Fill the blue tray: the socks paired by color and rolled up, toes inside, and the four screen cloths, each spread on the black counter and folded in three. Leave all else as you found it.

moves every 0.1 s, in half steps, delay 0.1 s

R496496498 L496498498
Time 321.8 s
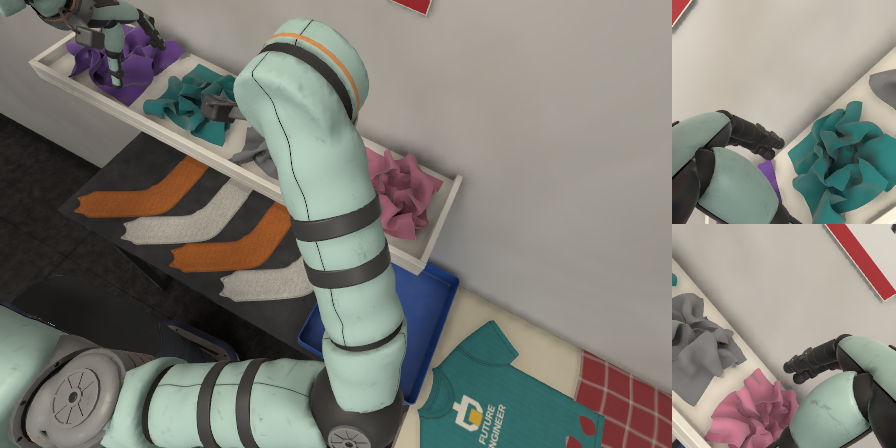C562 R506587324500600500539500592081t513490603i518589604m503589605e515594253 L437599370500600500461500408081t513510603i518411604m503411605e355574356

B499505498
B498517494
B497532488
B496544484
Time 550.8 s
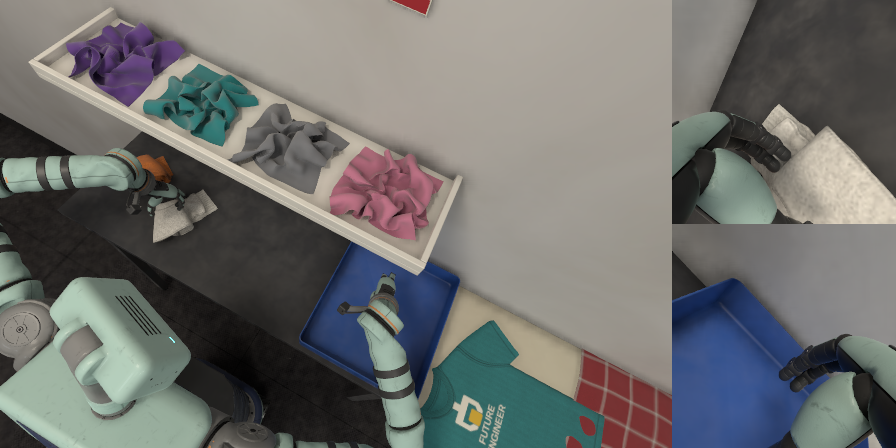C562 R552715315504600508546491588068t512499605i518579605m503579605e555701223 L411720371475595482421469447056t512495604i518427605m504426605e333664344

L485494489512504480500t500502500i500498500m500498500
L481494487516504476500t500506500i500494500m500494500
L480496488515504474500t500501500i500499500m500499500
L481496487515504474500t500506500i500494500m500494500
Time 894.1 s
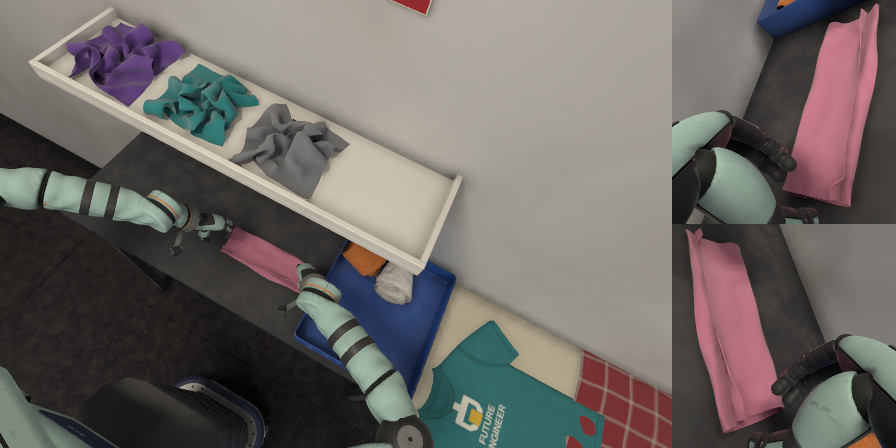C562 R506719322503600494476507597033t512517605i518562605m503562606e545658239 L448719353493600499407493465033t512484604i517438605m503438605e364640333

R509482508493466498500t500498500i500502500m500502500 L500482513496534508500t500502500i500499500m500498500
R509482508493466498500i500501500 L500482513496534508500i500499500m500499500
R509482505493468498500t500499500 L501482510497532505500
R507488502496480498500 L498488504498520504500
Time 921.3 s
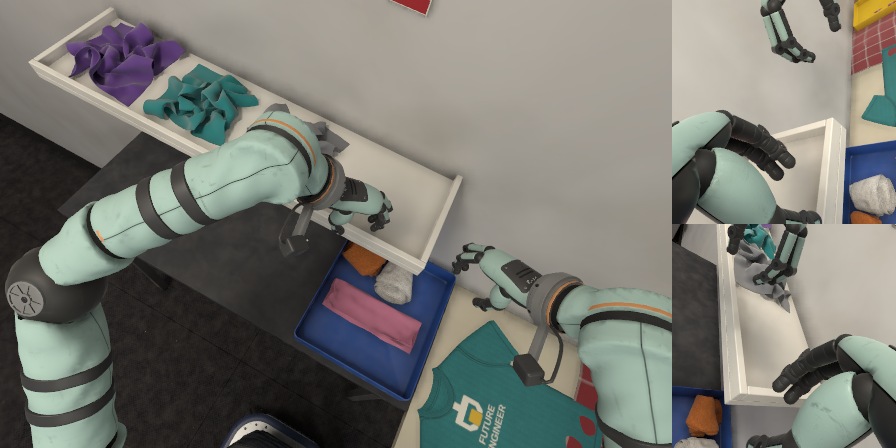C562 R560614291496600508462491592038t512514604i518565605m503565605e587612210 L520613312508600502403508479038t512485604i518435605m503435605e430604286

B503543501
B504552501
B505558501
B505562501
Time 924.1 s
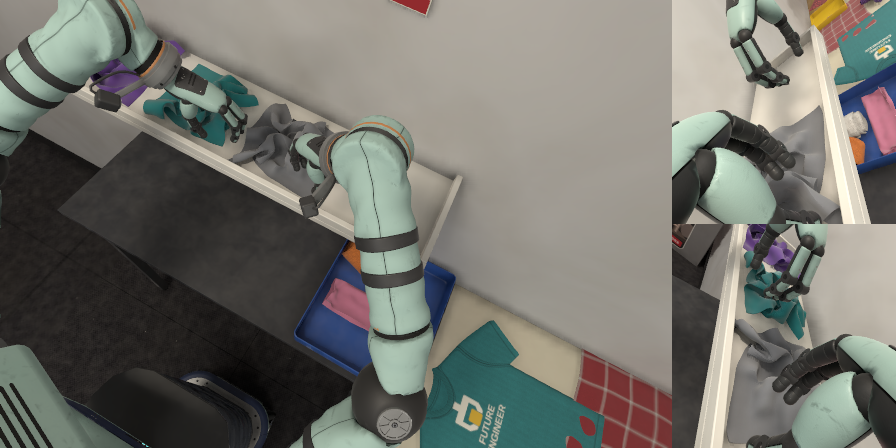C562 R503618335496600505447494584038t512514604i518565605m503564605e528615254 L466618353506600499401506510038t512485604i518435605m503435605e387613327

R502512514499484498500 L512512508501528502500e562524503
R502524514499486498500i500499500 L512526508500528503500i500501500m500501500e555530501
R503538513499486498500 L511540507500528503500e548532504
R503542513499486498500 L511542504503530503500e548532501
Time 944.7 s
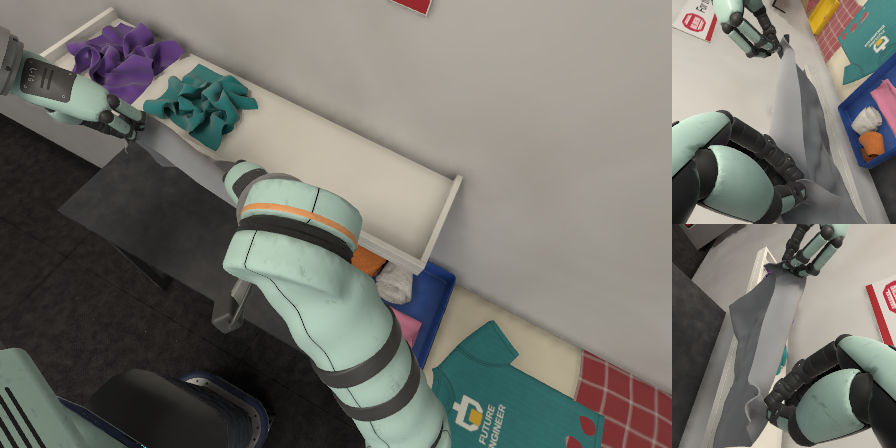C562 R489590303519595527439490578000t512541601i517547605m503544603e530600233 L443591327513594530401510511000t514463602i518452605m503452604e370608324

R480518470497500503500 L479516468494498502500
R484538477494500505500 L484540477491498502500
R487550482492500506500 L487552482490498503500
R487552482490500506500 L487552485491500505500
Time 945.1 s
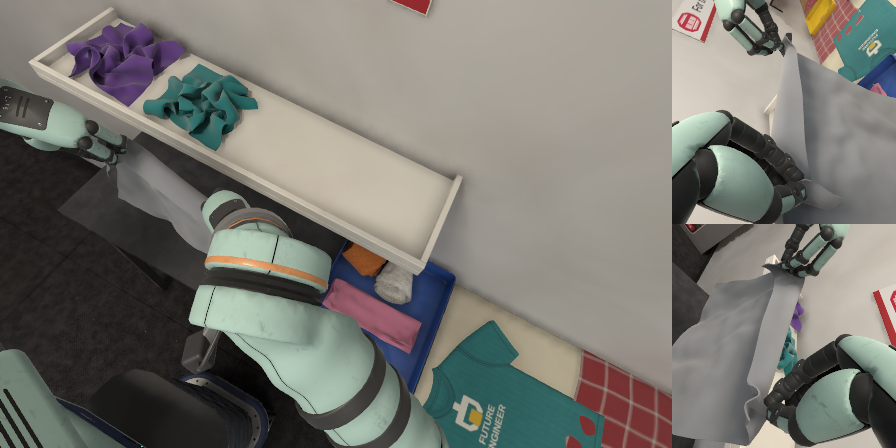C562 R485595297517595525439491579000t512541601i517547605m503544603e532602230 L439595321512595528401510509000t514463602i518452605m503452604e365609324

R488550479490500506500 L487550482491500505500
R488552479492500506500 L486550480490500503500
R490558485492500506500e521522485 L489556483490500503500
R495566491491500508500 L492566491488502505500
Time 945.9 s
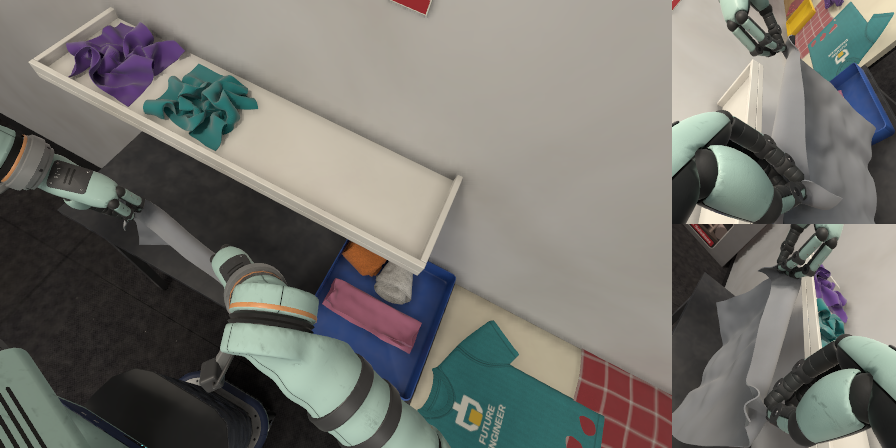C562 R482623292508599512440495580000t512541601i517547605m503544603e542612225 L435623316507599512401506509000t514463602i518452605m503452604e353624329

R496570493491500508500 L495568494490502503500
R496564493492500506500 L495564494490502503500
R497538497495500504500 L496538495493502504500
R499510498
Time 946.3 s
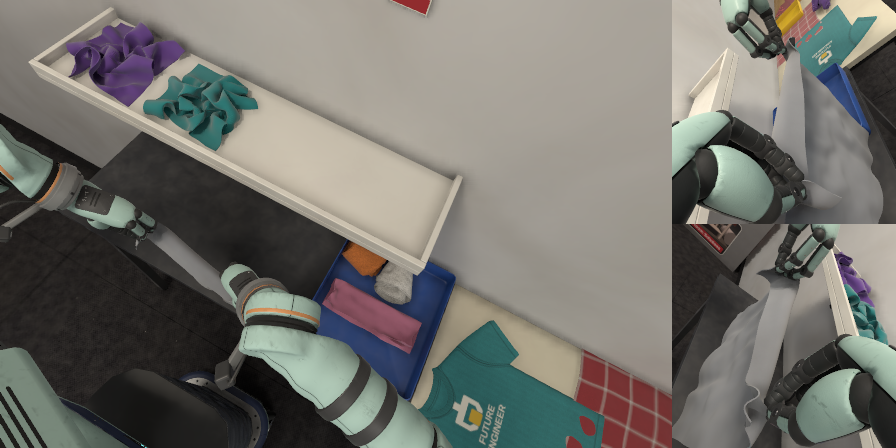C562 R481640291501600505441497580000t512541601i517547605m503544603e546620224 L435640315504600504401504510000t514463602i518452605m503452604e348633330

L500498497
hold
hold
hold
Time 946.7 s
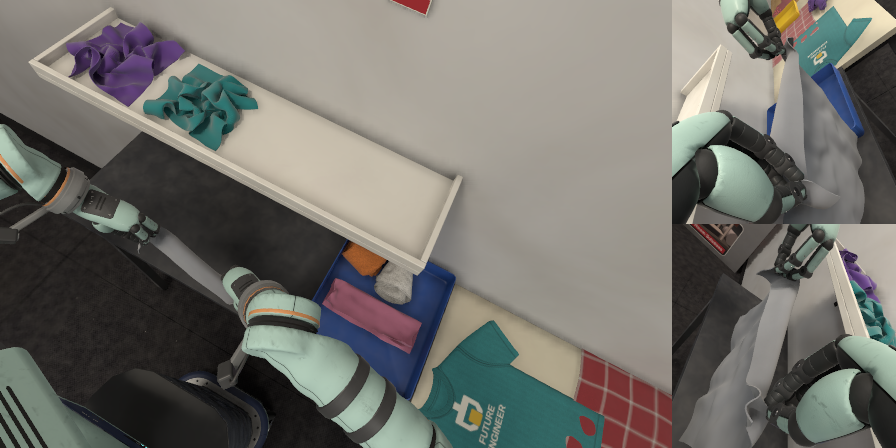C562 R481640291501600505441497580000t512541601i517547605m503544603e546620224 L435641315503600503401503510000t514463602i518452605m503452604e348633330

hold
hold
hold
R497528497500500503500 L497528497497500500500
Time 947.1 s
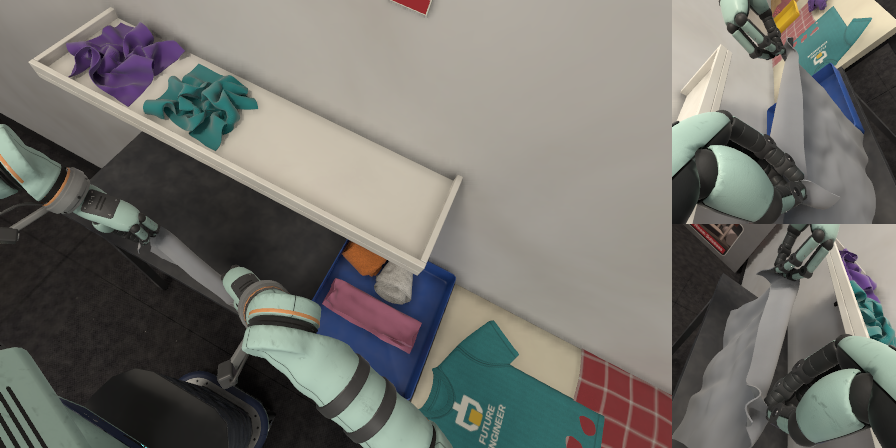C562 R481640291501600505441497580000t512541601i517547605m503544603e546620224 L435641315503600503401503510000t514463602i518452605m503452604e348633330

R497560497497500505500 L497560497494502500500
R499570498497500505500 L499570498494502500500
R497570497497500505500 L500570497494502500500
R496570495497500505500 L499568496493502501500
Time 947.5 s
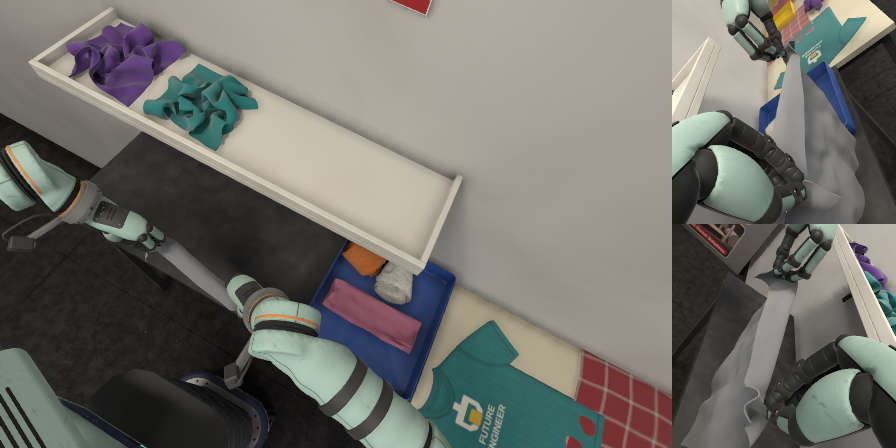C562 R480653291498600503441496581000t512541601i517547605m503544603e549626223 L434653315504600499401504511000t514463602i518452605m503452604e344641331

R496568495497500505500 L498568494494502502500e493544504
R496568495495500504500 L498568494494502502500e493548504
R497570497495500504500 L499568496493502501500
R496568498497500505500 L497570497
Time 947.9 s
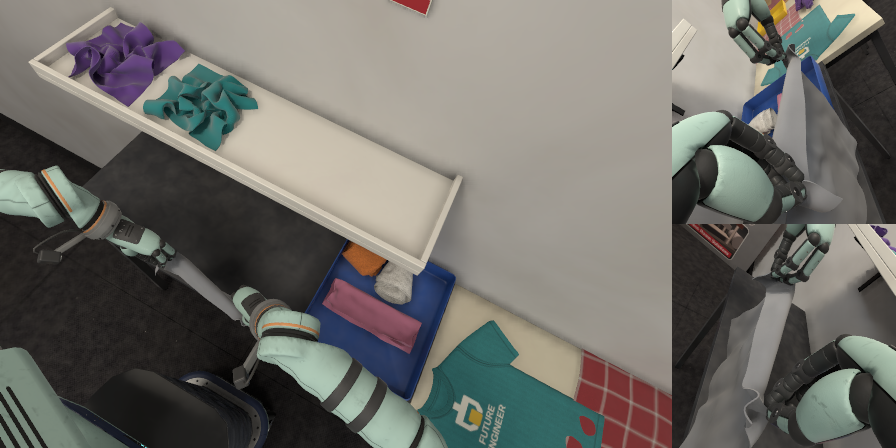C562 R479669290494600500441497581000t512541601i517547605m503544603e552634224 L434669314503600494401503513000t514463602i518452605m503452604e342651331

R496568498497500505500 L497570497496502501500
R500562500 L501562502
R504556505 L505556506
R504554507 L504552507
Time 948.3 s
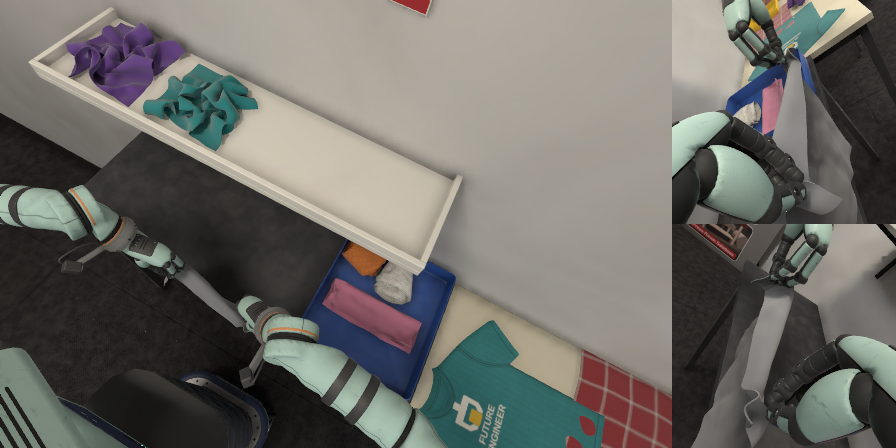C562 R479683291491600498441497581000t512541601i517547605m503544603e553640225 L434683315502600491401503514000t514463602i518452605m503452604e340658330

R507552512e502530512 L505552512
R515548527e500528516 L513548525500498500500
R522544542 L522544542500496500500
R528542549 L527542551
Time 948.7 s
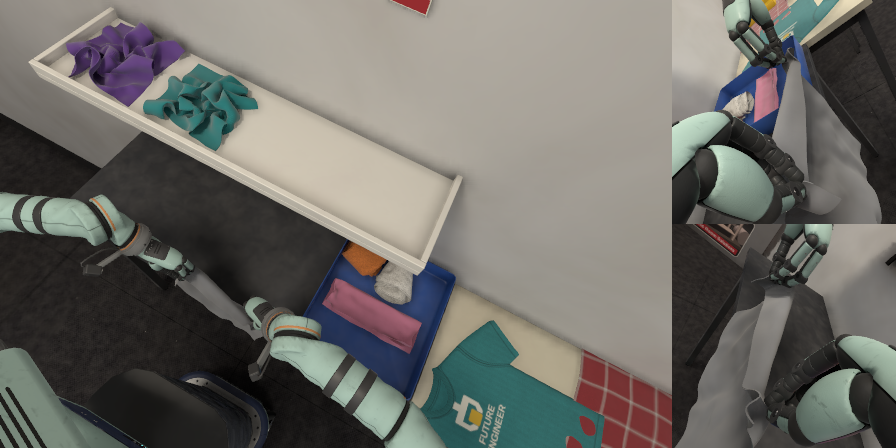C562 R482696296491600497441497581000t512541601i517547605m503544603e553648229 L437696320502600490401503513000t514463602i518452605m503452604e342668331

R527542551 L528542552502496499500
R526542549 L528540549
R526540549 L526540549503496500500
R529538554 L528540555
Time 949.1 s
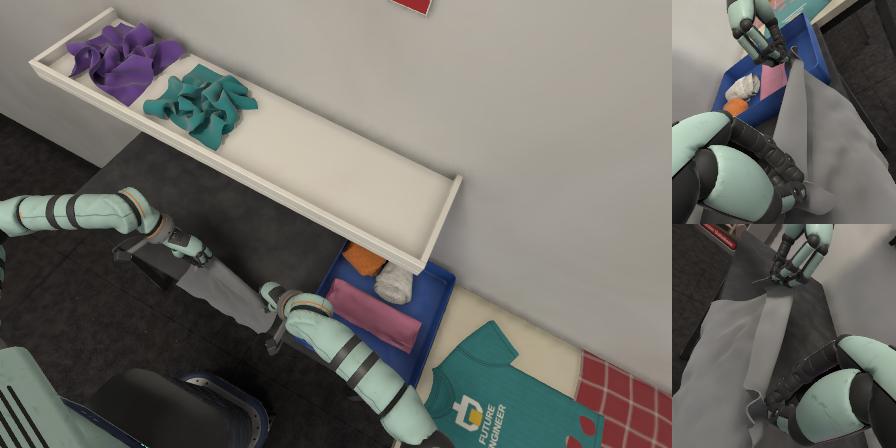C562 R487705306491600497441497581000t512541601i517547605m503544603e552654233 L443705330503599490401504511000t514463602i518452605m503452604e347674332

R532540560502502499500 L532538560502496499500
R533540561502504499500 L533540561
R533540561 L533540561502496499500
R534538563503504500500 L534538563
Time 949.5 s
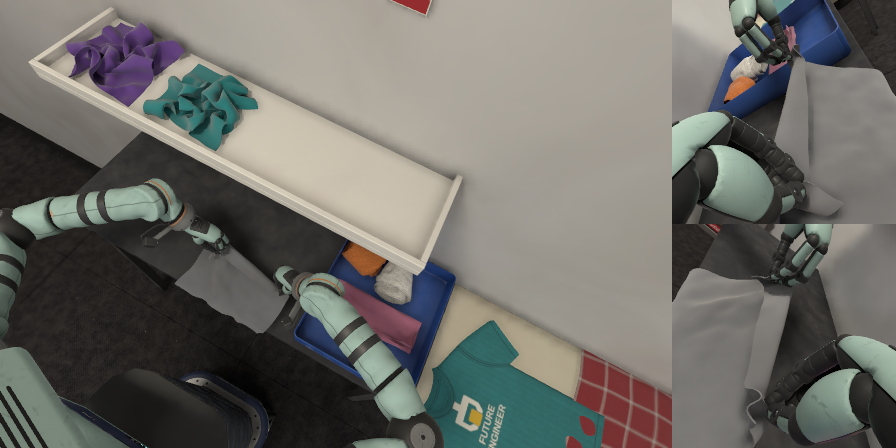C562 R494715319491600497442497581000t512541601i517547605m503544603e550662240 L449715343503599490400503509000t514463602i518452605m503452604e355680333

R533536561503504500500 L533536561503496500500
R528528555503504497500 L529528554503494500500
R524520548503504497500 L524520548504494499500
R523516543503504497500 L523514546507494499500
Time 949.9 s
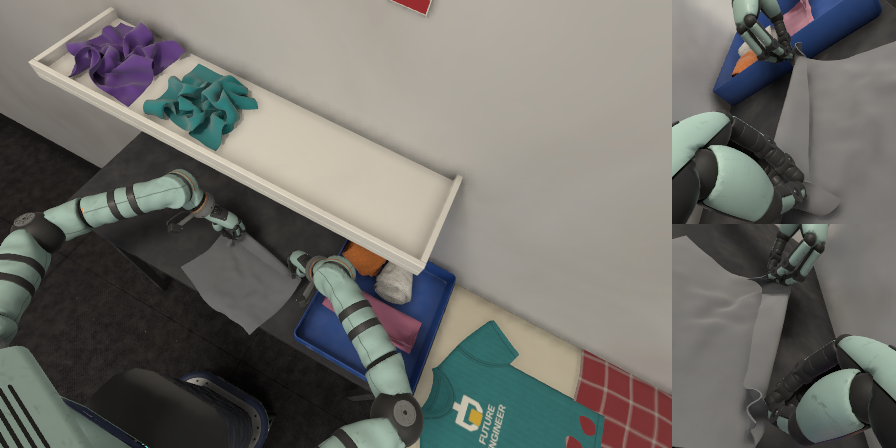C562 R502724334491600498444497583000t512541601i517547605m503544603e543670249 L457724357503600490400503505000t514463602i518452605m503452604e368685334

R523514543505504496500 L525512545507492499500
R523514546503504495500 L525514545504492499500
R522514542502504496500 L522514542504494499500
R513506525 L513506525
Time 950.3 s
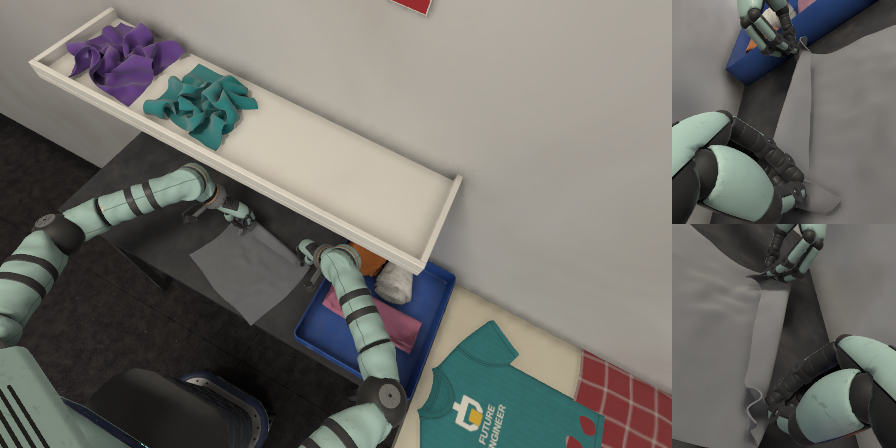C562 R506728343493600499446497584000t512541601i517547605m503544603e539673254 L462728367503600493400503501000t514463602i518452605m503452604e375686334

hold
hold
hold
hold
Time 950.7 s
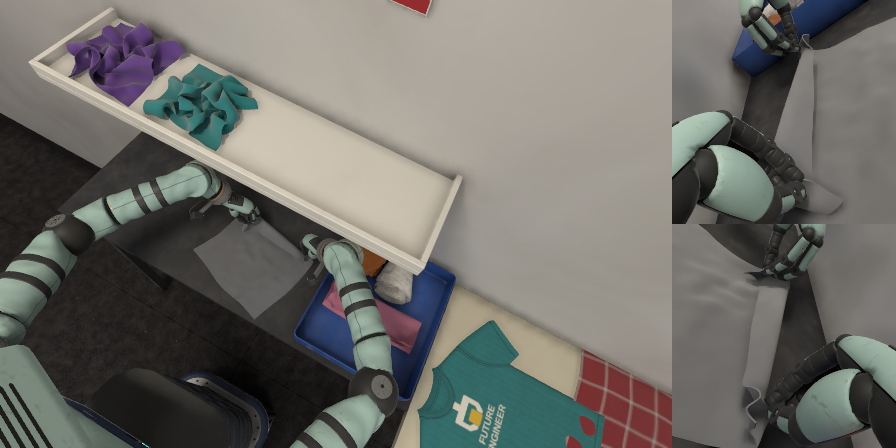C562 R508729346494600499447497584000t512541601i517547605m503544603e537674257 L463730370503600495400503500000t514463602i518452605m503452604e378686334

hold
R500496500 L503496500
R500496500 L503494500
R500496500
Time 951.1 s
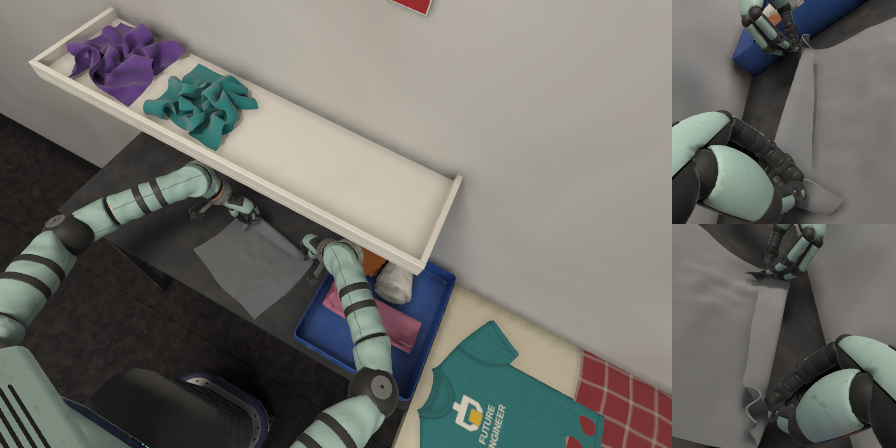C562 R508729346494600500447497585000t512541601i517547605m503544603e537674257 L464730370504600495400504500000t514463602i518452605m503452604e379686334

hold
hold
R497498505503504497500 L494498500500498500500
R495500512505508496500 L490500501500496500500
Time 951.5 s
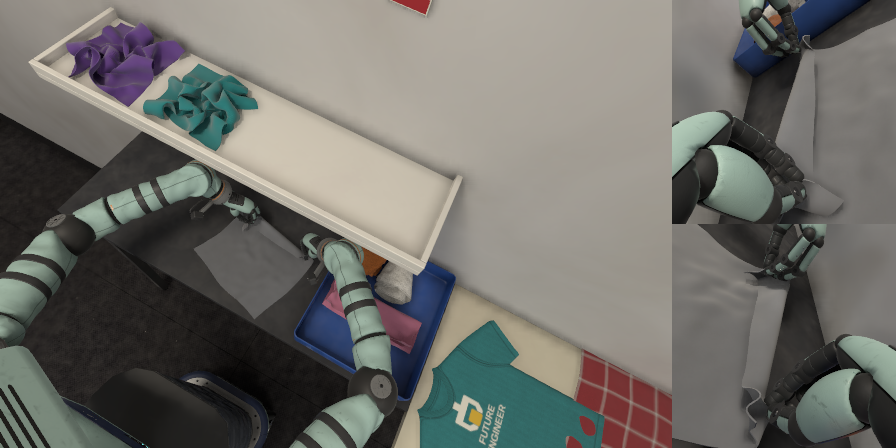C562 R509729347494600500447497585000t512541601i517547605m503544603e536674257 L464729370504600495400504500000t514463602i518452605m503452604e378686334

R493500516502510496500 L488502502
R494502518502510496500 L488502502500498500500
R493502516502508496500 L490502501500496500500
R494502515503508495500 L490502501
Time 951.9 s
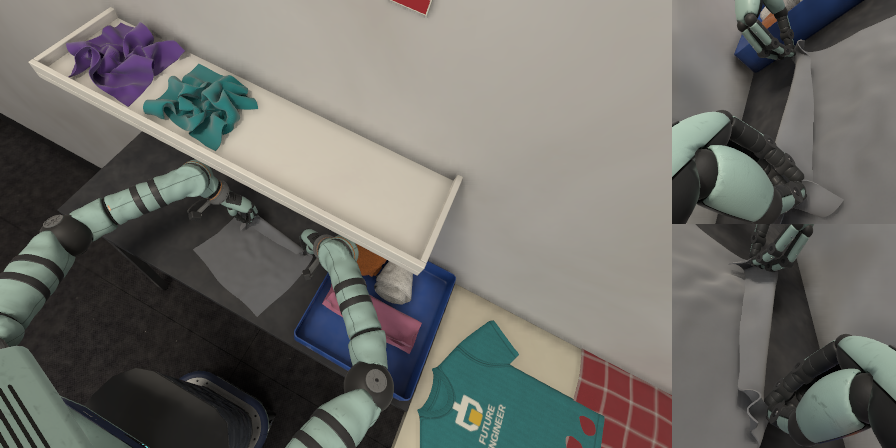C562 R508730351496600502452497588000t512541601i517547605m503544603e534674259 L462730371504600495400503498000t514463602i518452605m503452604e377686334

R494502518505510496500 L488502502500496500500
R494502518505512496500e484494519 L488502502
R494502518505512496500 L490500501500498500500
R494502518505512496500 L490500501500498500500
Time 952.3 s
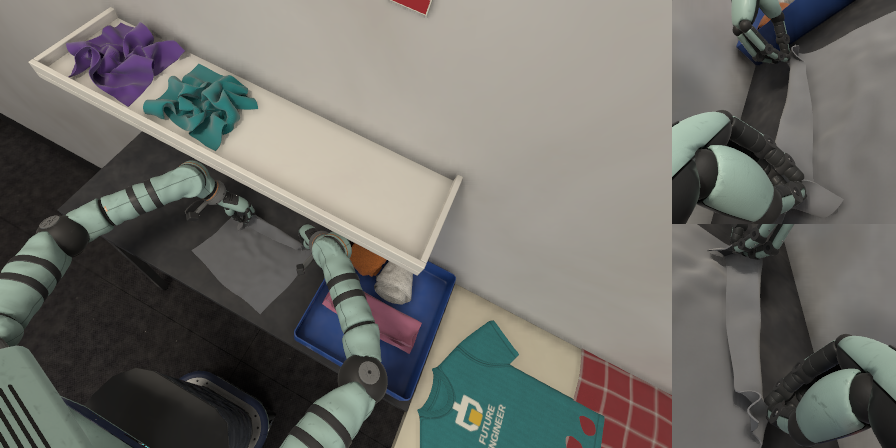C562 R507732355500600504459496591000t512541601i517547605m503544603e532673262 L460732372504600495400503495000t514463602i518452605m503452604e375687333

R494502518502512496500 L491500502500496500500
R496502517502512496500 L491500502
R496500508503508497500 L493500501
R498496501
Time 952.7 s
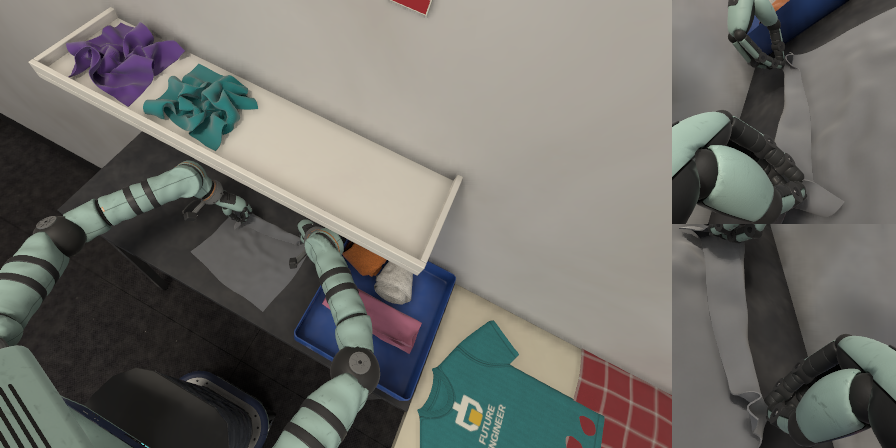C562 R506733360503600506468495595000t512541601i517547605m503544603e528672266 L458732373504600494400504493000t514463602i518452605m503452604e373687333

hold
hold
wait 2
R499498496 L499496496
R499498493
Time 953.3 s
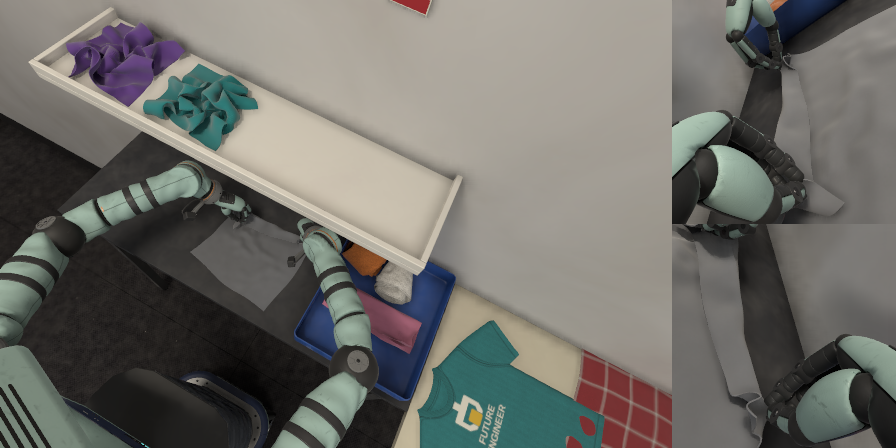C562 R506733360503600507468495595000t512541601i517547605m503544603e528672266 L457733373504600494400503493000t514463602i518452605m503452604e373687333

hold
R499496496
hold
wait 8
R500496497500502500500 L502496499503498500500
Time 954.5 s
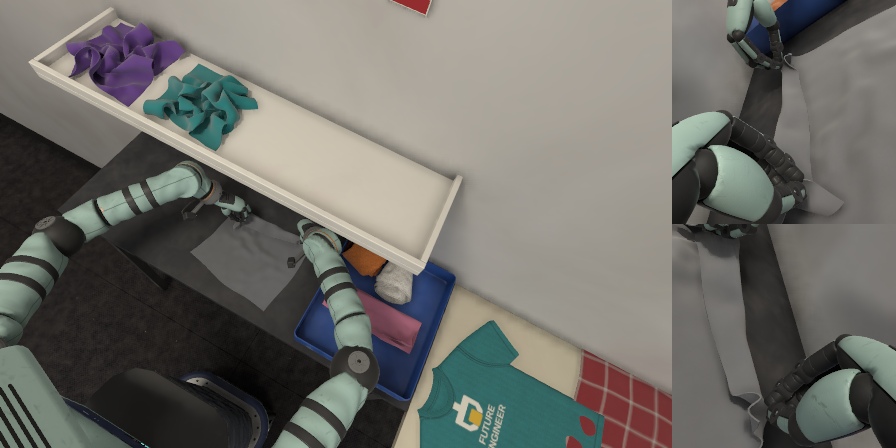C562 R506733360503600507468495595000t512541601i517547605m503544603e528672266 L457732373504600494400504493000t514463602i518452605m503452604e373687333

R500494500t502504498i500492497m500501500 L501494502501496502500t500494497i499507497m501502499
R500494500500502500500t501492502i500501500m500507502 L503494503500496500500t499505501i500499500m500497501
R500494500500504500500t501489503i500502500m500506502 L503496503t499509502i500496500
R501496502t501482503i500509501m500510502 L503496503500498500500t499516503i500490501m500491501
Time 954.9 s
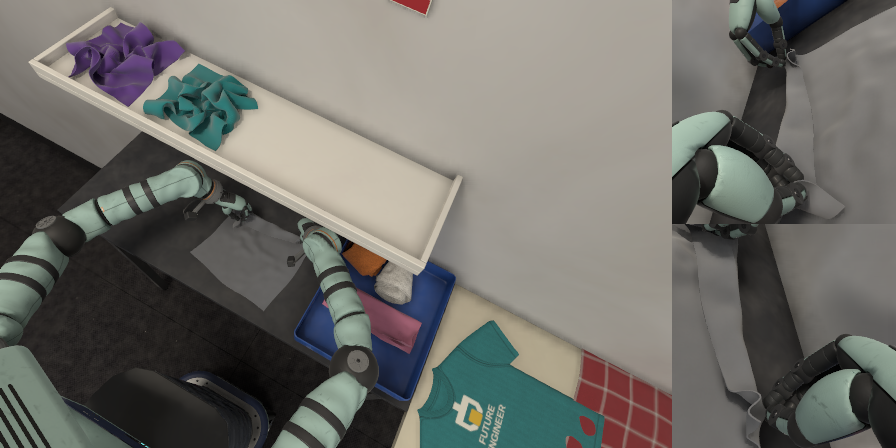C562 R506733361503600506470495595000t513538602i518546605m503547604e528672266 L458732374504600495401503491001t514465603i517452605m503450605e373687333

R503494500500502500500t500491502i500504501m500503501 L503494503500496500500t499509502i500495501m500497501
R502488499503504500500t500491500i500507500m500507500 L503490503503494500500t500510500i500492500m500493500
R500484497503506500500t500498500i500501500m500501500 L503484503503492500500t500501500i500499500m500499500
R500482497t500493500i500507500m500507500 L504482505503492500500t500506500i500494500m500494500
